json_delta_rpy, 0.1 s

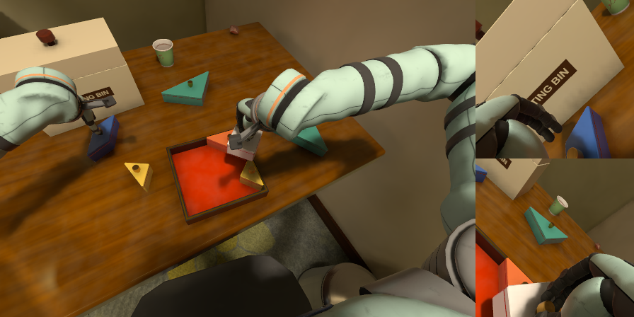R 437 -140 146, 0 -1 -100, 100 6 0, 9, tips 13 26 104, 18 48 105, 3 48 105. L 600 211 80, 0 0 -100, -94 -34 0, 41, tips 12 -12 105, 18 -66 105, 3 -65 105. Base. Head -16 49. Camera 171 -22 524, 47 -19 -86, -28 -96 6

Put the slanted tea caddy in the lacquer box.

{"right": {"position": {"x": -2.2, "y": 11.6, "z": -8.1}, "rotation": {"roll": 0.0, "pitch": 0.0, "yaw": -0.3}, "grip": 0.00}, "left": {"grip": 0.51}}
